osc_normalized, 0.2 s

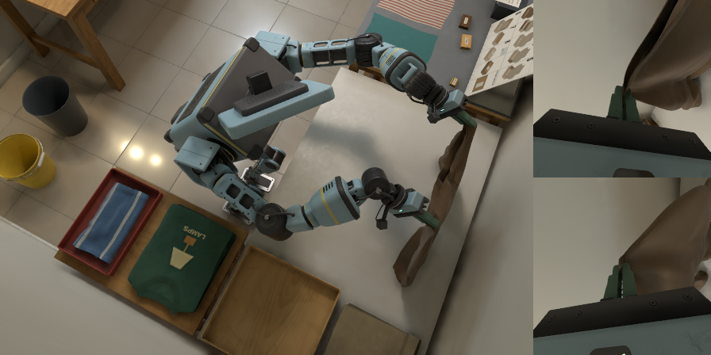R 781 -154 401, 91 0 -42, -42 -1 -91, 4. L 775 193 407, 91 0 -41, -41 -1 -91, 3. Base. Camera 556 -629 1543, -21 31 -93, 88 47 -4

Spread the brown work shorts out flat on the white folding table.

[-0.012, 0.004, -0.206, -0.003, 0.063, -0.002, 1.00, -0.012, -0.002, -0.202, -0.003, 0.060, -0.002, 1.00, 0.000, 0.000, 0.000]
